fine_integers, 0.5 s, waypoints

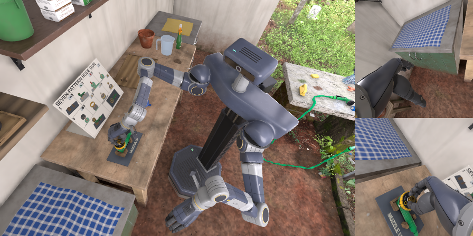R 585 -176 138, 0 1 -100, 96 -28 0, 13, tips 16 30 124, 24 57 126, 6 59 125, -10 43 56, -22 41 50. L 490 276 172, 0 0 -100, -100 0 0, 96, tips 15 12 123, 21 -106 124, 4 -106 125, -13 -107 122, -28 -104 102. Base. Camera 631 313 982, -39 -45 -80, -84 53 11
58532,-17623,13770,-25109,-18805,-76,1270,1601,3020,12416,2425,5714,12575,603,5867,12470,-1044,4343,5552,-2196,4140,5047,48983,27613,17246,22204,-22203,-18,9600,1508,1202,12308,2108,-10567,12423,400,-10621,12530,-1253,-10690,12154,-2813,-10438,10222,0,0,0

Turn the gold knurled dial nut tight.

58371,-17752,13676,-30886,-5679,-39,0,1649,3696,12224,2324,5308,12374,601,5522,12358,-1067,4373,5535,-2149,4139,5041,49005,27650,17244,22199,-22197,-16,9600,1508,1201,12308,2108,-10567,12423,400,-10621,12530,-1253,-10690,12154,-2813,-10438,10222,-2,-5,2
